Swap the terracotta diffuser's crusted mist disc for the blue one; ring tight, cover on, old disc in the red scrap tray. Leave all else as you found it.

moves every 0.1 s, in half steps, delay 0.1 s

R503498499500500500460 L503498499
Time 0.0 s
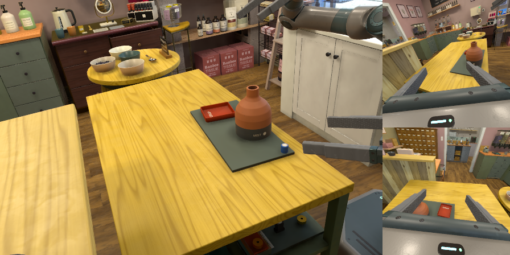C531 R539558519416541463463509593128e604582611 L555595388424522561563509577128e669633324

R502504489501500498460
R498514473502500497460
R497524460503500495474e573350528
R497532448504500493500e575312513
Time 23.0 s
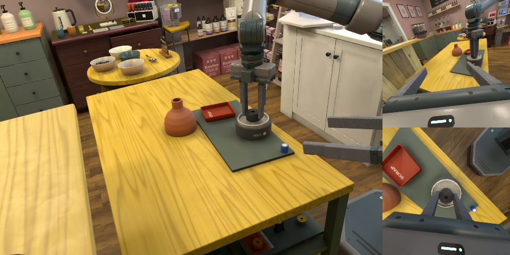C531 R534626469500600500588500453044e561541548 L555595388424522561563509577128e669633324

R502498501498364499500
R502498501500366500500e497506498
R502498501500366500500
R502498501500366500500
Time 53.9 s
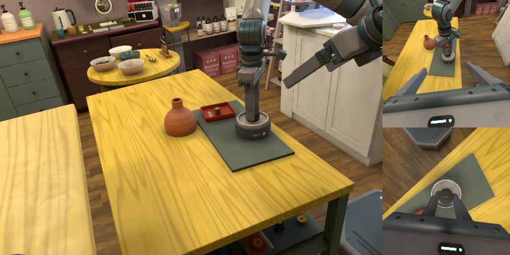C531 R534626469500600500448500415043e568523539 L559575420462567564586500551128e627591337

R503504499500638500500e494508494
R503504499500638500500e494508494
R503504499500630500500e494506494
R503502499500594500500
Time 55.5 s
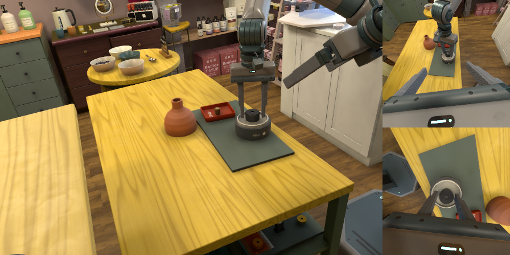C531 R534626469500600500400500506055e568523539 L559575420462567564586500551128e627591337

R502498501500366500500
R502498501500362500500
R503498499500362500500e481544514
R503500499501362498500
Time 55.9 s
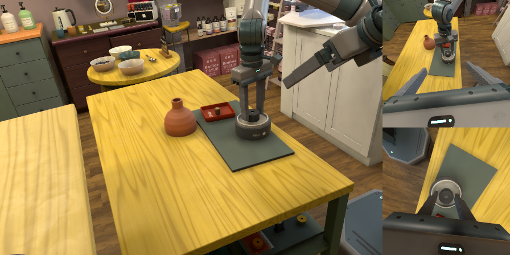C531 R534626469500600500424500435055e565529543 L559575421462567564586500551128e627591337

R502500501501362498500
R502500501500362500500
R503498499500362500500e487534509
R503498499500362500500
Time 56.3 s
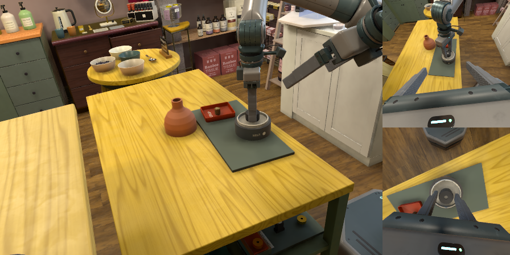C531 R534626469500600500494500400055e563535545 L559575421462567564586500551128e627591337

R503496499500362500500
R502498501500362500500e490530505
R503498499500360500500
R503500499500360500500
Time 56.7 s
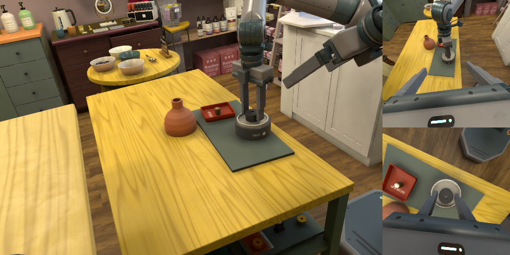C531 R534626469500600500567500426055e562539547 L559575421462567564586500551128e627591337

R503498499500362500500e492526502
R503498499500364500500e494516498
R502498501500366500500e498504496
R503496499500366500500
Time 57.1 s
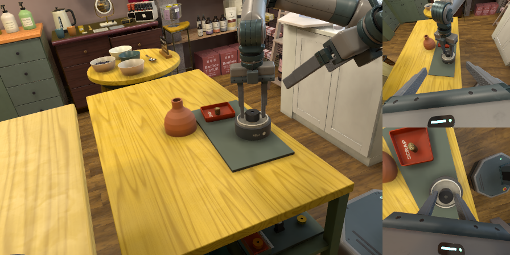C531 R534626469500600500600500497055e561543548 L559575421462567564586500551128e627591337

R503496499500364500500
R503498499500364500500e498502496
R502498501500366500500
R500498500500366500500
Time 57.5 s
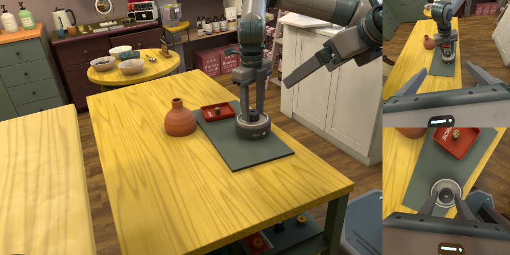C531 R534626469500600500573500569055e561543548 L559575420462567564586500551128e627591337

R503498499500364500500
R503498499498364499500e499500494
R503498499498366499500
R503498499500366500500
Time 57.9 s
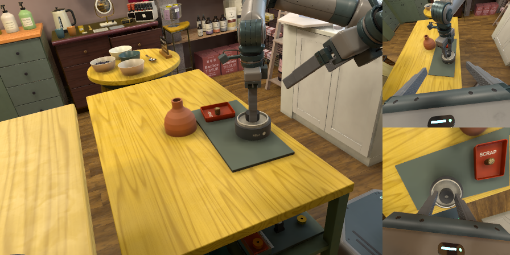C531 R534626469500600500503500600055e560544548 L559575421462567564586500551128e627591337

R503498499499364502500
R502498501500362500500
R502498501500362500500
R503498499500394500500
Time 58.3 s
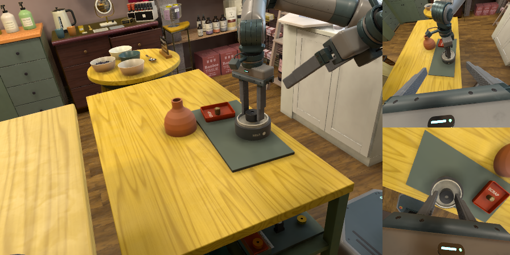C531 R534626469500600500431500572055e560544549 L559575420462567564586500551128e627591337

R503498499500436500500
R503498499
R503498499500494500500
hold
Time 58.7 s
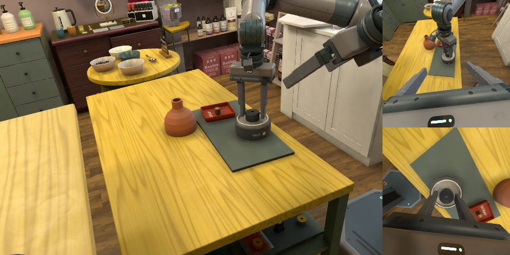C531 R534626469500600500409500542055e560545549 L559575421462567564586500551128e627591337

hold
R502498501500500500460
R502498501500500500460
R503498499500500500490
R503498499500500500490
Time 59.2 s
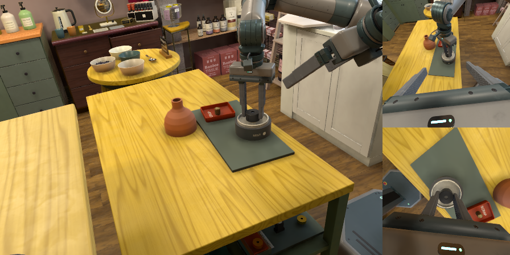C531 R534626469500600500409500542044e560545549 L559575420462567564586500551128e627591337

R503498499500514500490
R503500499500554500500e505476489
R503502499500596500500
R503504499500624500500
R503504499500634500500
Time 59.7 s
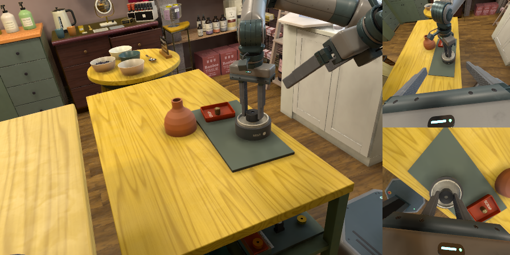C531 R534626469500600500422500562044e561542548 L559575421462567564586500551128e627591337

R503506499500638500500
R503508499500638500500e503482485
R503510499500638500500e503484485
R503512499500638500500e503484485
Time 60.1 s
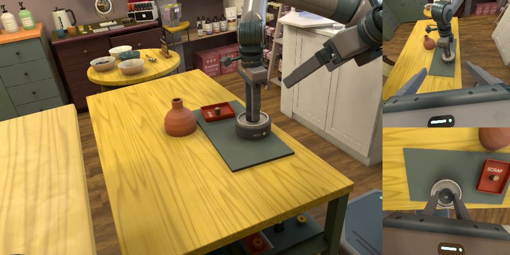C531 R534626469500600500489500599044e562537546 L559575421462567564586500551128e627591337

R503512499500636500500e503482481
R503514499500636500500e500492486
R503516499500634500500e500494486
R503518499500636500500e501490484
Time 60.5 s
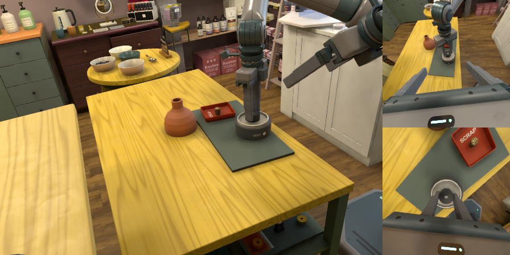C531 R534626469500600500563500578044e564533545 L560575421462567564586500551128e627591337

R503520499500638500500e502482478
R503520499500638500500e503480473
R503522499501638498500
R503522499501638498500
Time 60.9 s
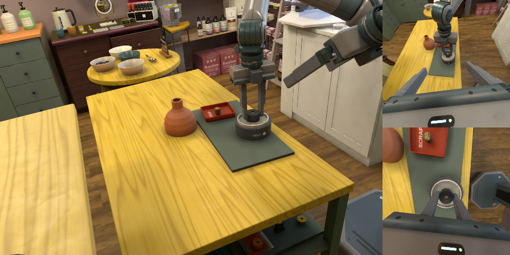C531 R534626469500600500600500509044e565529542 L560575421462567564586500551128e627591337

R503522499501638498500e504480472
R503522499501638498500e500492478
R503522499501638498500e495504485
R503522499501640498500e492510490
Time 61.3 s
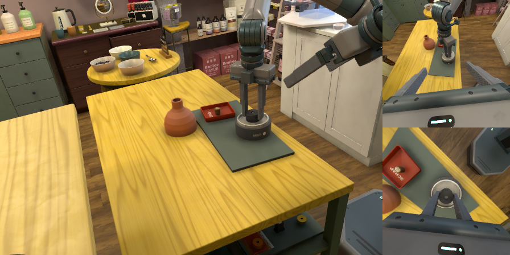C531 R534627469500600500576500435044e567524539 L560575421462567564586500551128e627591337

R500522500500640500500e491512492
R500522500500638500500e492512495
R500522500500638500500e490514494
R500522500500632500500e492514495
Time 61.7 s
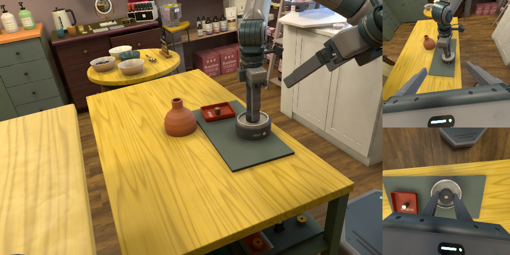C531 R534627469500600500505500400044e567524539 L560575421462567564586500551128e627591337

R502522501500606500500e492512495
R502522501500578500500e493512493
R502522501500556500500e492512495
R502522501500548500500e492512495
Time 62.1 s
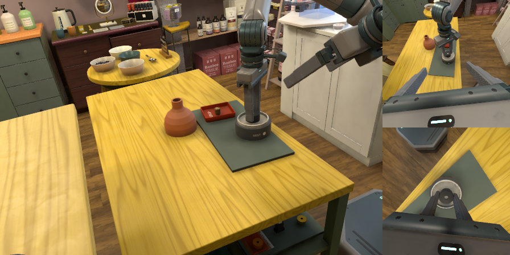C531 R534627469500600500443500418044e567524539 L560575420462567564586500551128e627591337

R502522501500546500500e492512495
R502522501500546500500e492512495
R502522501500546500500e492512495
R502522501500546500500e492512495
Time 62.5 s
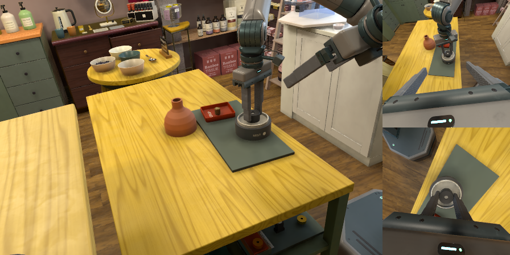C531 R534627469500600500423500437044e567524538 L560575420462567564586500551128e627591337

R502522501500546500500e492512495
R502522501500546500500e493512496
R502522501500546500500e493512496
R502522501500546500500e493512496
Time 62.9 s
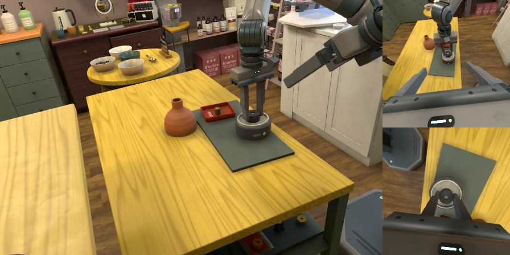C531 R534627469500600500409500460044e567524538 L560575420462567564586500551128e627591337

R502522501500546500500e493512496
R502522501500546500500e492512495
R502522501500546500500e492512495
R502522501500542500500e492512495
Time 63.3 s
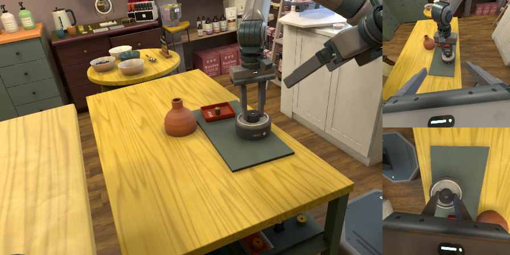C531 R534627469500600500401500486044e567524538 L560575420462567564586500551128e627591337

R502522501500528500500
hold
R502522501500504500500
hold
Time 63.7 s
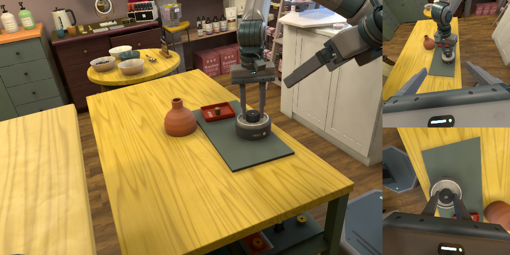C531 R534627469500600500400500505044e567524538 L560575420462567564586500551128e627591337

hold
R502520501500498500511
R502510501
R500490500
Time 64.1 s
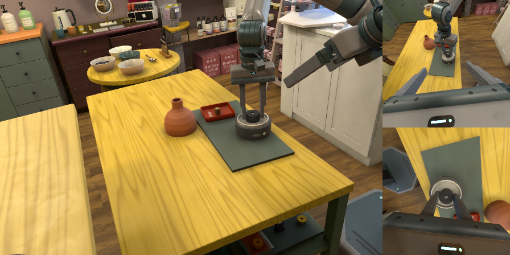C531 R534628469500600501400500505055e567524538 L560575420462567564586500551128e627591337

R506476499
R506482499499492502500
R504492500500456500500
R502498501500414500500
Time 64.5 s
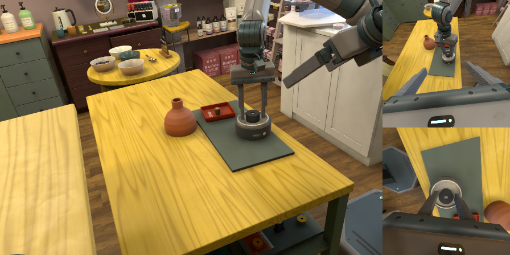C531 R534627469500600500400500504055e567523539 L559575420462567564586500551128e627591337

R502500501500380500500
R500498500498366499500e481544521
R502498501500364500500
R502498501500370500500
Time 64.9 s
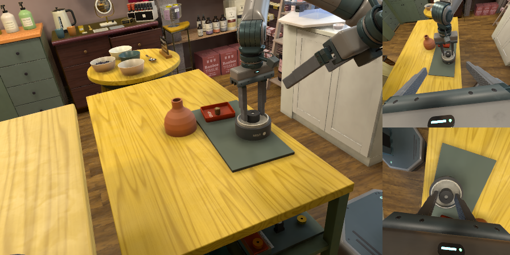C531 R534627469500600500414500449055e566528542 L559575420462567564586500551128e627591337

R503500499500408500500
R503500499500450500500
hold
R503498499500496500500
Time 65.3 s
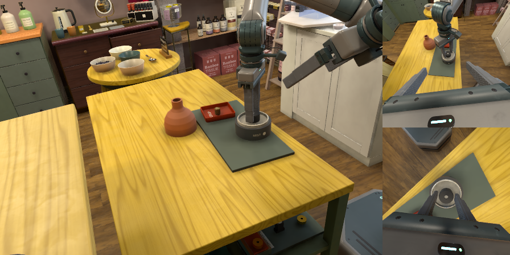C531 R534627469500600500458500409055e564532544 L559575421462567564586500551128e627591337

hold
hold
hold
R502498501500500500460
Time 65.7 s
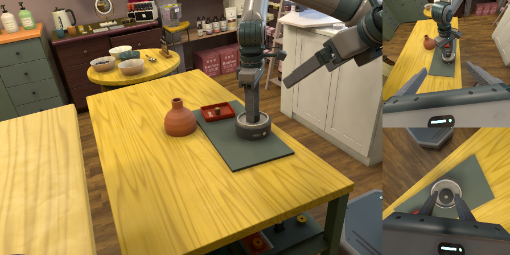C531 R534627469500600500459500409055e564532544 L559575421462567564586500551128e627591337

R502498501500500500460
R502498501500500500460
R502498501500500500490
R503506499500502500490
R503516499500506500490e492516495
R503522499500512500500
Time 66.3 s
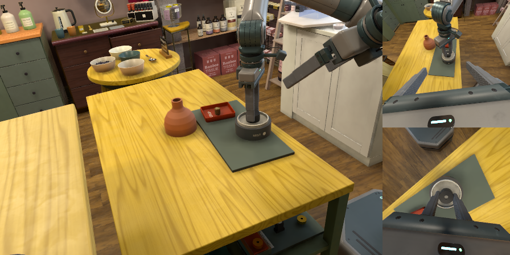C531 R534627469500600500459500409043e564532544 L559575420462567564586500551128e627591337

R502522501500518500500
R502522501500526500500
R502522501500536500500
R502522501500542500500
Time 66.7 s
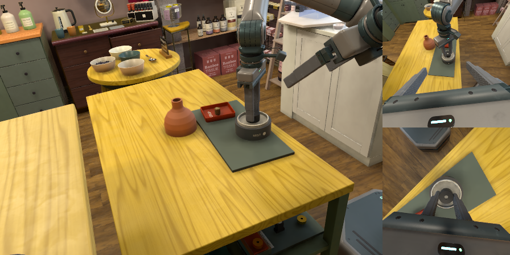C531 R534627469500600500451500413043e564532544 L560575421462567564586500551128e627591337

R502524501500546500500
R502524501500548500500
R502524501500548500500
R502524501500546500500e495504490
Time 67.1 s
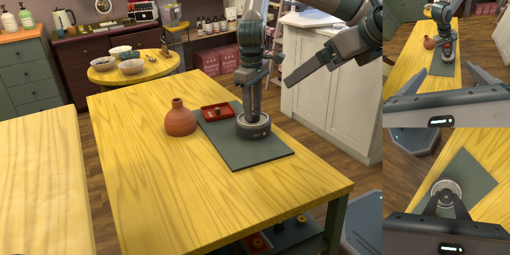C531 R534627469500600500432500426043e564530543 L560575421462567564586500551128e627591337

R500500500500494500500e497504498
hold
hold
hold
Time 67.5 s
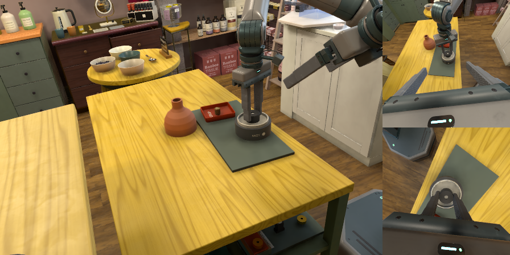C531 R534627469500600500427500431043e565530542 L559575420462567564586500551128e627591337

hold
R503498499500498500520
hold
hold
